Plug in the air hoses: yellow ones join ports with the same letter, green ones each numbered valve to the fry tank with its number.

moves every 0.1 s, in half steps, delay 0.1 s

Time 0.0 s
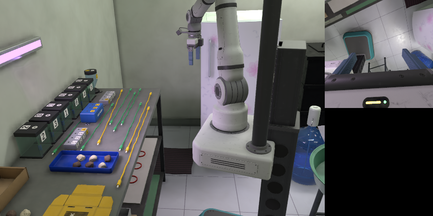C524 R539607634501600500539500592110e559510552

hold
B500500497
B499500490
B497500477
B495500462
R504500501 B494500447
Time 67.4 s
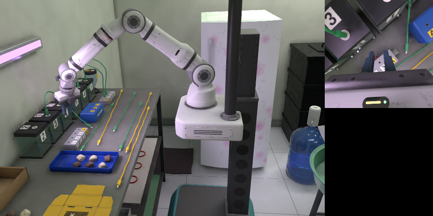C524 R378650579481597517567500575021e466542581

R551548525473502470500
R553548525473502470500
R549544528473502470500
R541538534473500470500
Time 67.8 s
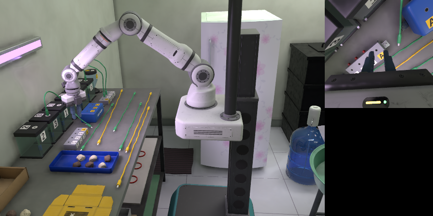C524 R388660584501600499568500574021e461546589

R527526542473500472500
R514516550473500472500
R501510554473500472500
R493512554474498474500
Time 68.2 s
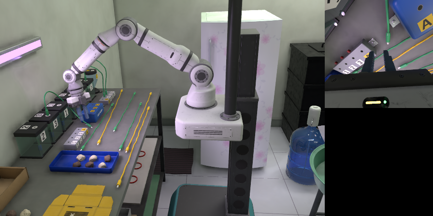C524 R393664593521596481568500573021e455557599

R493522541482498480500
R496528524490500488500
R500520506496500495500
hold
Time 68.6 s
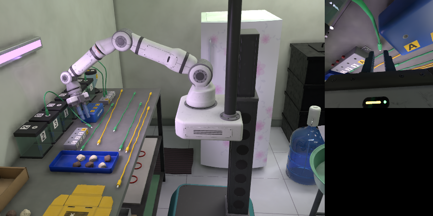C524 R391669600533590470567500574021e450568605

hold
R502500499
hold
R504508499
R511520495498500499500
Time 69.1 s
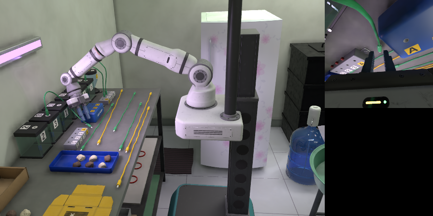C524 R391670600533590470567500574021e450568605

R516532491497500497500
R514532492
R510526493
R509520493
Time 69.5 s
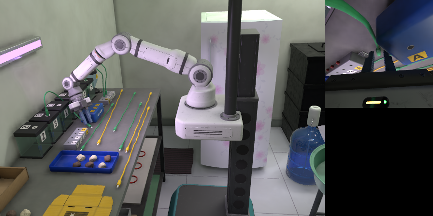C524 R394675599534589469567500574021e450570605

R507514494
hold
hold
R500498500500500500479
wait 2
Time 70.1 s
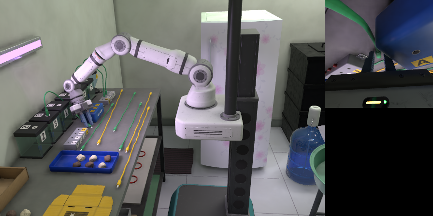C524 R395677598534589469567500574021e449570605

hold
hold
hold
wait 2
R502478493503500503500
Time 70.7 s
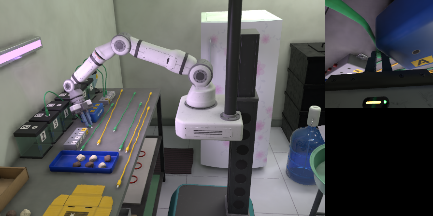C524 R395677598534589469567500574011e449570605

R506456484506502507500
R513440465513502515500
R519446451521502521500
R517454441526502526500
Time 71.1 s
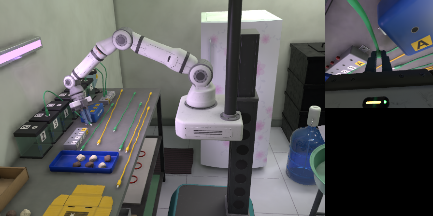C524 R396669594528593474568500573011e456556599

R510464441527502528500
R497472447527502528500
R489478453529502527500
R480482460529502527500
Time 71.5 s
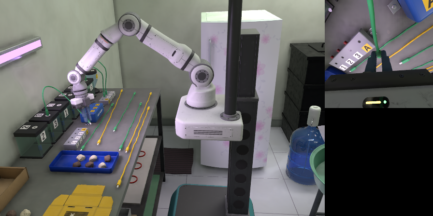C524 R398662582509599492569500573011e464543587

R475486463529502527500
R472490468527500528500
R473492470527498530500
R476494474527498530500
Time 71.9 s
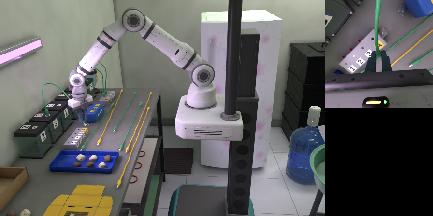C524 R393660575489599511569500572011e468539578

R479496477529498529500
R480498481529496529500
R481498485527496530500
R485498490527494530500
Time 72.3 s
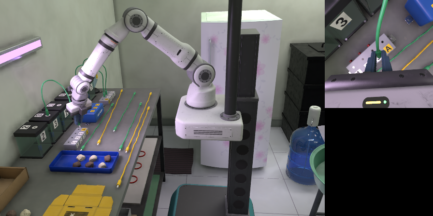C524 R389659571469591529567500574011e470539570

R486498496527494530500
R487494498527492530500
R487492498525492528500
R488500495522492527500
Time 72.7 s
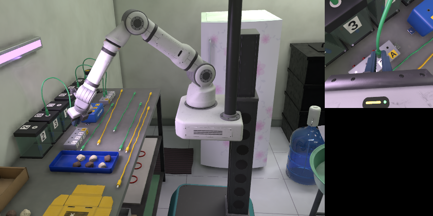C524 R386659569450576541564499577011e470541564

R492514494517492524500
R495522495511494516500
R499522498
R500512500
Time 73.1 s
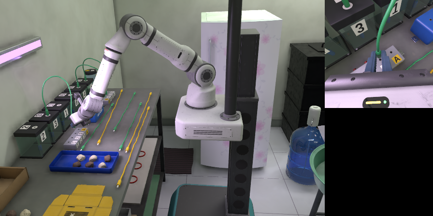C524 R384662568439564546560500580011e467546560

R500504500
hold
hold
hold
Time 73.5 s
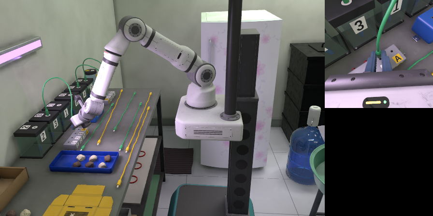C524 R384663568439564546560500580011e467546560

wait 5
R501504502502500499500
R501510502
R501514502
R501512502
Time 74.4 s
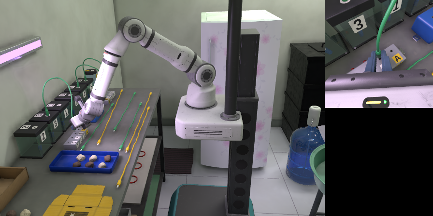C524 R384665568439564546560499580011e466548560

R501512502
R500514500
R500520500499500498500
R500526500497500497500
